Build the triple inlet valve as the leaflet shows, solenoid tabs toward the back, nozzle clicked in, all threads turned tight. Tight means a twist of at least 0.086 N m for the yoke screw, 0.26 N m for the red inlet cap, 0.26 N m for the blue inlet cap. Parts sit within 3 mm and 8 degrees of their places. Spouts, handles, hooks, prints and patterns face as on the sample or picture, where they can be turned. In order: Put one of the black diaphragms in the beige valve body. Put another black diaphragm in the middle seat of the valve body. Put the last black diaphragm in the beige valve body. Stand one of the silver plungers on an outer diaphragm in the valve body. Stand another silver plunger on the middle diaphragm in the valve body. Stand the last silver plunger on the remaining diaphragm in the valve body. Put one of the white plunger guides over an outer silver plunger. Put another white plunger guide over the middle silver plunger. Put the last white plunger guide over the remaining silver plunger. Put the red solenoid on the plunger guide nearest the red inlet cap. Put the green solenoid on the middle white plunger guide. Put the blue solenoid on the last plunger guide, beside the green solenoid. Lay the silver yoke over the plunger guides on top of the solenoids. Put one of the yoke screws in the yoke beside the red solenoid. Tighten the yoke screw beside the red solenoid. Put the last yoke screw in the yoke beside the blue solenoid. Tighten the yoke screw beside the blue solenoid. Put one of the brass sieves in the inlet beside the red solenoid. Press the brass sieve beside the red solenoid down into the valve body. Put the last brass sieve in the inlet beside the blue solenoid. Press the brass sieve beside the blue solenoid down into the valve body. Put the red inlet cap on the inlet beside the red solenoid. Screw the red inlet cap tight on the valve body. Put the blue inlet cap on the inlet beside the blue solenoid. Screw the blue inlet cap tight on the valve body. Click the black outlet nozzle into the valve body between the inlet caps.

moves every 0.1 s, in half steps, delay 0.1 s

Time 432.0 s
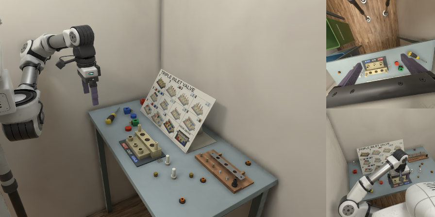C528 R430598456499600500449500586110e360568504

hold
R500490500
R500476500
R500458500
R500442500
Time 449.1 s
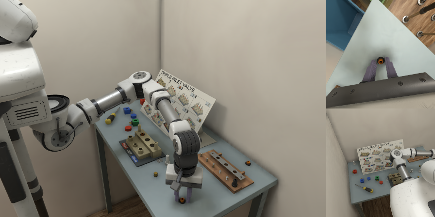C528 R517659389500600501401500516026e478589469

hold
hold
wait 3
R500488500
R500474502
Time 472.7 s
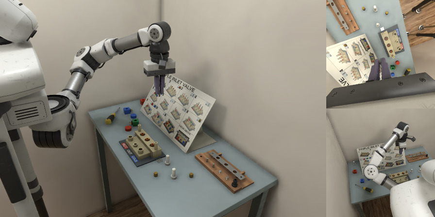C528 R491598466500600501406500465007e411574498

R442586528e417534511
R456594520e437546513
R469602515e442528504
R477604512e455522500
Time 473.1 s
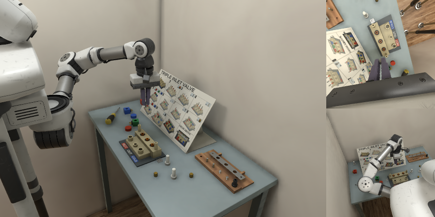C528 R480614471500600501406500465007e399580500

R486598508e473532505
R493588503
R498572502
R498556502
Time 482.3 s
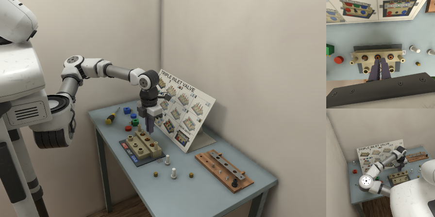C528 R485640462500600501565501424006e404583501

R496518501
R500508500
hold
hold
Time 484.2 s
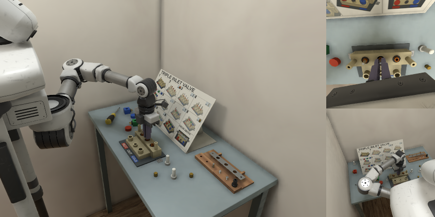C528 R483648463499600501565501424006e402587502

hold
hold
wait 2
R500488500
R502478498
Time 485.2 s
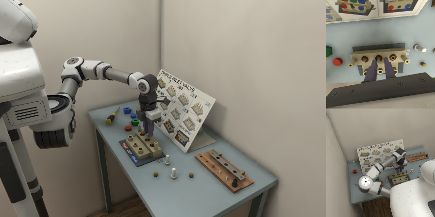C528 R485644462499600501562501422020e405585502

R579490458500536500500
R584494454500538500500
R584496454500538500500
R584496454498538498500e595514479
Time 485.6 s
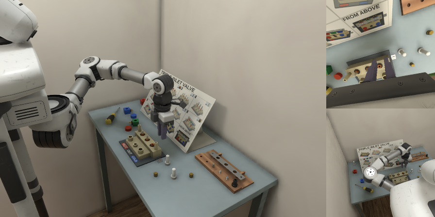C528 R501641453499600501541501409020e425584500

R584498454498538498500e592516474
R586500455500538498500e594512466
R586502453500538500500
R584502452500538500500
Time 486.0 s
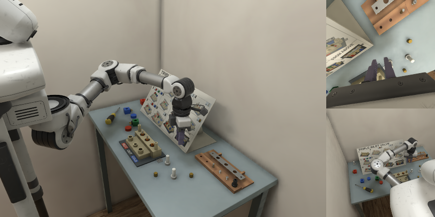C528 R519641444499600501514501401020e445586495

R584506454500538498500
R583508456500538498500
R579514459500536498500
R568520462500530498500
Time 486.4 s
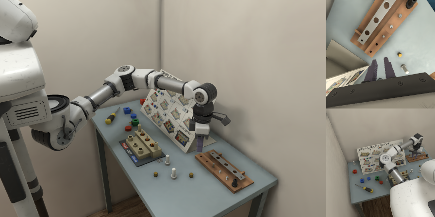C528 R537642434499600501486501401020e463589484

R550528473500522498500
R533536484500514500500
R518530493
R505522497500502498500
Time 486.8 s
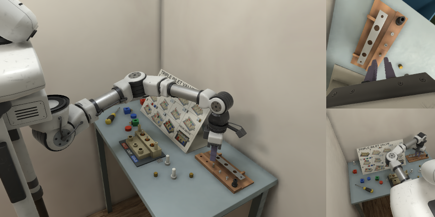C528 R549648428499600501468501405020e474594476

R500510500
hold
hold
hold
R498510502498500502500
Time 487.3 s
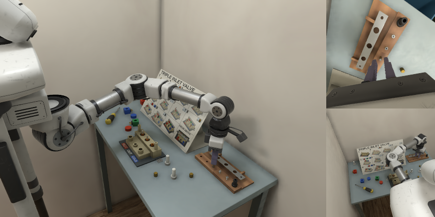C528 R549650428500600501468501405020e474594476

R498522502
R500524502
R500520500
R500514500
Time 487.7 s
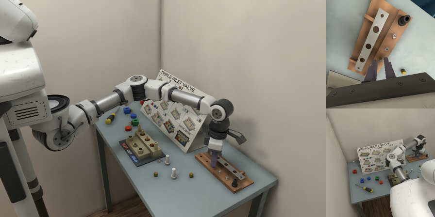C528 R549654428499600500468500405020e474596477

R500510500
hold
hold
R500500500
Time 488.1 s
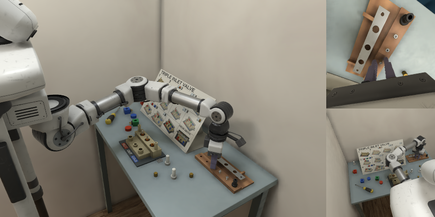C528 R549656428499600500468500405020e474597477

hold
hold
R500500500500502500487
hold
R500500500500500500500
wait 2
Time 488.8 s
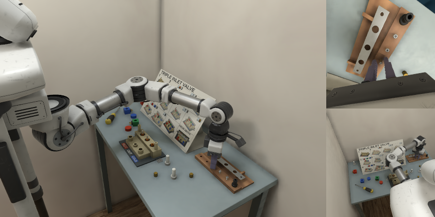C528 R549656428499600500467500406020e474597477

hold
hold
R500500500500500500497
hold
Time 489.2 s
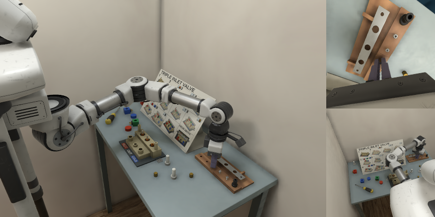C528 R549656428499600500467500406006e474597477

hold
R500490500500500500508
R500476500
R498454500
R493434503
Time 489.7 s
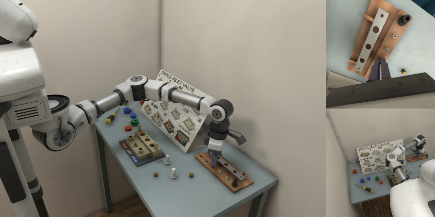C528 R549651428499600500467500406006e473595477

R480418509
R465412516
R443420524
R425436531
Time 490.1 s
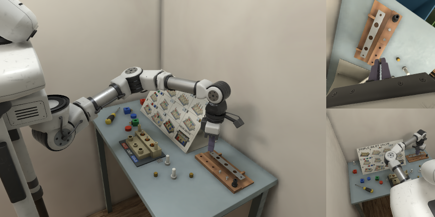C528 R541634431500600500467500406007e467586480

R412458537e428484550
R407474542
R403486543
R401492543
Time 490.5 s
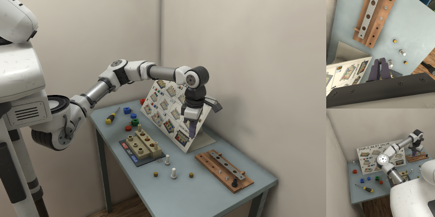C528 R522627439500600500467500406007e450583491

R401502541
R401512543
R403522541
R410532538
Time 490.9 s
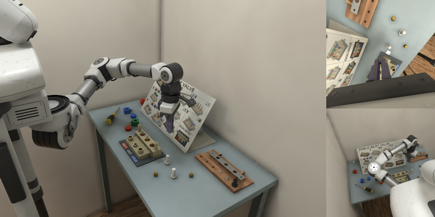C528 R504628447500600500467500406007e435584498

R427546531
R447558525
R467558514
R485550505502502500500
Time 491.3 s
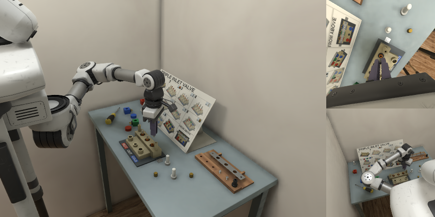C528 R490638453499600500467500406007e417590503

R496536501
R500522500500500500500
R500510500
hold
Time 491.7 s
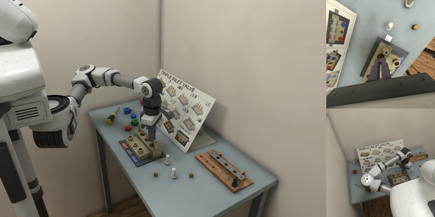C528 R488645453499600501467500406007e415594504

R500500500
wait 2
R500504500
R500508502
R500510502
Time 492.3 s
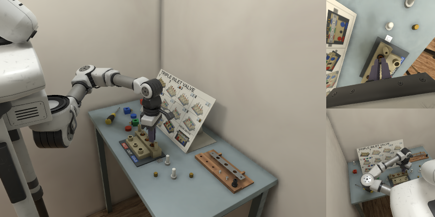C528 R488645453499600500467500406007e415595504

R500510500
R500508500
R500508500
R500508500
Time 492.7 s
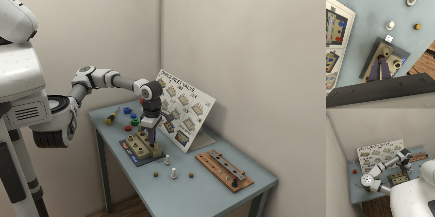C528 R488647453499600500467500406007e415595504

R500508500
Re500508502
hold
hold
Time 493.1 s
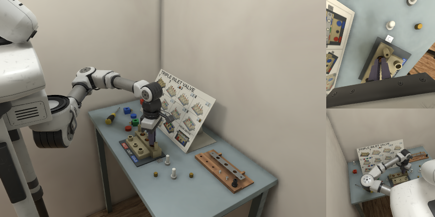C528 R488649453499600500467500406007e415597504

R500500500500500500510
R500500500500500500509
hold
hold
hold
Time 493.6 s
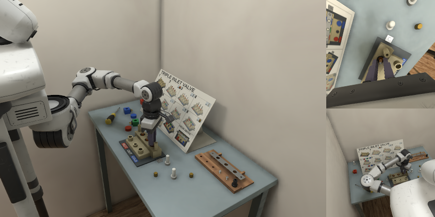C528 R488649453499600500467500406016e415597504

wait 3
R500488500500500500510
R499476504
R496462520500496498500
R492456543499490496500
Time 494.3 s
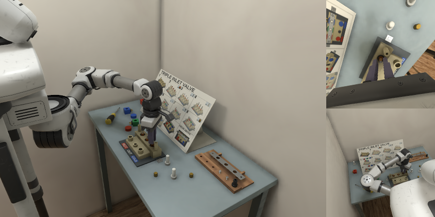C528 R488646454499600500467500406016e415596504

R489458573498484491500
R485466595496480487500
R483472607496480487500
R482478611498480487500
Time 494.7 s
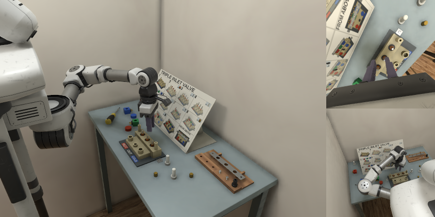C528 R486638468506600499477500403026e402595504

R484482611498478487500
R483484613498478487500
R481484612500478488500
R481484612501478486500e459520490
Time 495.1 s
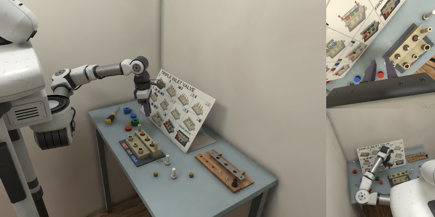C528 R482633494516599498494499400026e385600502

R481484612503478486500e469520492
R481486612502480488500
R483486613502480488500
R483486613502480488500
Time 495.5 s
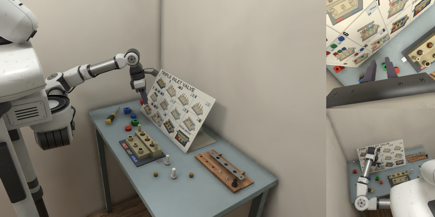C528 R478630515524597502508500400026e380603501

R483486615502480488500
R483488615502480488500
R485488615504480489500
R489490614504480489500
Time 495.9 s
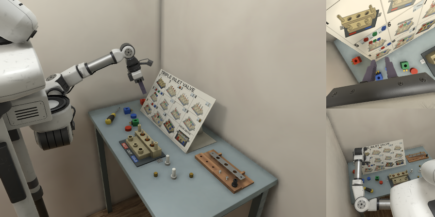C528 R474627540532595507522499403026e379604500

R498498611506480487500
R507508605506478487500
R525524584506480489500
R542538561504484491500
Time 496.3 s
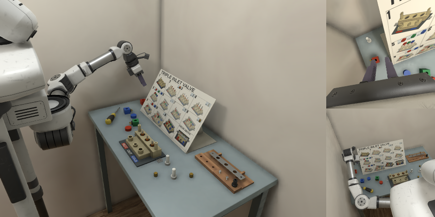C528 R473627563539591515537499407026e384604502

R553548546
R552548538502496498500
R548544529
R541536522
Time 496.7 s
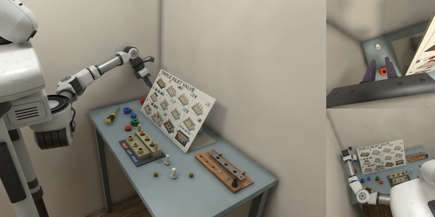C528 R482636575541589519544499410026e394608504

R533530520
R527528517
R522524514
R517522509
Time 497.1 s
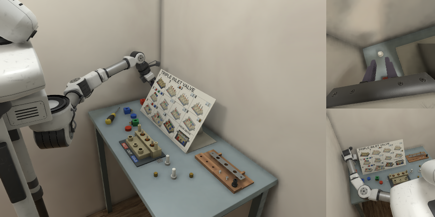C528 R489643579541589520544500410026e403610505

R511516506
R508510503
R502504500
hold
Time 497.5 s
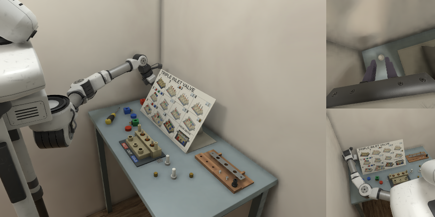C528 R491646581541589520544500410026e406611506

hold
hold
R507516505
R513530508502500498500
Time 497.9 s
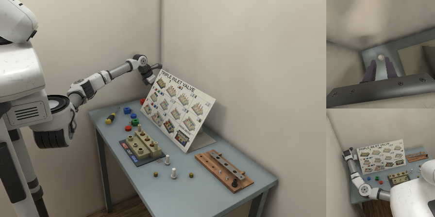C528 R491646581541589520544500410026e406611506

R515534507
R513526506
R509518504
R506512503
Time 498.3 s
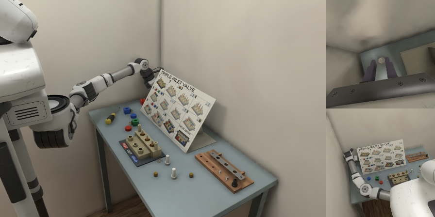C528 R494653582542589521544500410026e409615505

R502506502
hold
hold
hold
R500500500500500500483
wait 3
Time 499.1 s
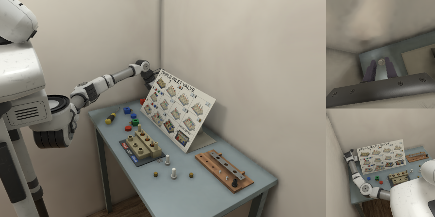C528 R495654583542589521544500410026e409615505

hold
hold
R500498500500500500495
R500498500500500500495
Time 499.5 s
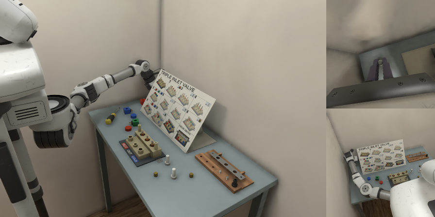C528 R495654583542589521544500410012e409615505

hold
hold
R498496498
R494488497
R489476494
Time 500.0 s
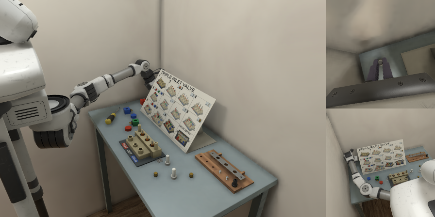C528 R494653582542589521544501410012e408614506

R485468491
R482460489
R478454488
R476452485500502500500
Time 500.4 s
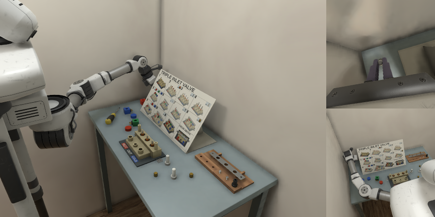C528 R490645580542588521544501410012e403611505

R477454484
R477454482
R478450478500502500500
R474444473
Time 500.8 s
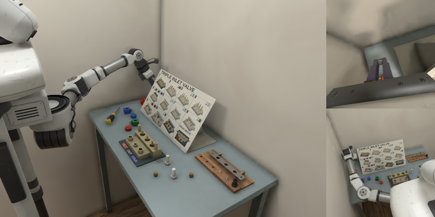C528 R486636577542588521543501410012e399608505

R472438466498504500500e469480494
R468430455498506500500e461480491
R463428446500508502500
R463426434500510502500
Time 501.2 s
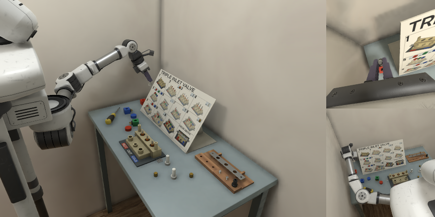C528 R480622569543588519540501408012e391603504

R465426424500510500500
R468432417498512500500
R470438411498516500500
R475448404498518500500
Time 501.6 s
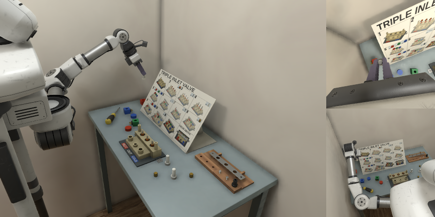C528 R473607552544588516533501405012e381597500

R478454400500520500500
R481460395500522502500
R483468391498524502500
R488474388498526500500
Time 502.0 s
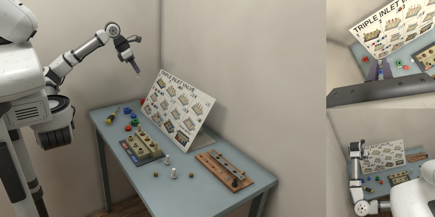C528 R468598531545589510519501402012e372595496

R492480387498528500500
R495488385498528500500
R499494384498530500500
R505502385498534500500
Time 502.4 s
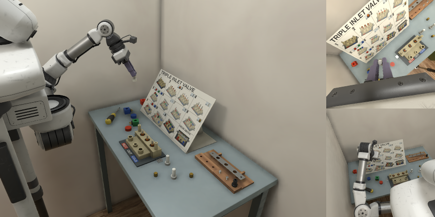C528 R466594507547588501499501400012e367595494

R511510386498538502500
R518526391498538502500
R524542401498538500500
R531566420498536500500
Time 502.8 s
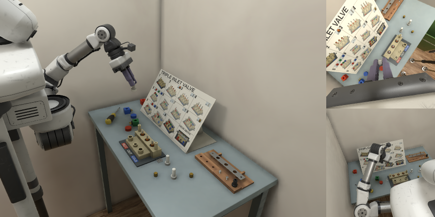C528 R469597484544589488473501404012e369597496

R533586443500532500500
R530598467500524500500
R524602482500516500500
R518600493500508500500
